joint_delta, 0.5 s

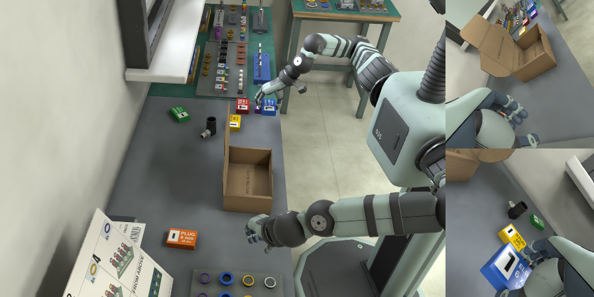R joints 125 110 69 137 75 21 -58, 348 -406 81, 1 0 -100, 99 -15 1, 45, tips 13 10 105, 18 68 105, 3 68 105, -10 68 102. L joints 136 44 26 100 15 -36 -92, 503 215 129, -1 -1 -100, -33 94 0, 24, tips 13 -21 104, 17 -58 105, 4 -58 105, -10 -58 102. Torso joints 655. Base. Camera 700 781 936, -12 -75 -66, -99 13 3

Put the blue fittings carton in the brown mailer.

R482274509508459452616485t501511499i500493499m500497500r500498500 L499500500501499501499501t500500500i500500500m500501500 B500500500
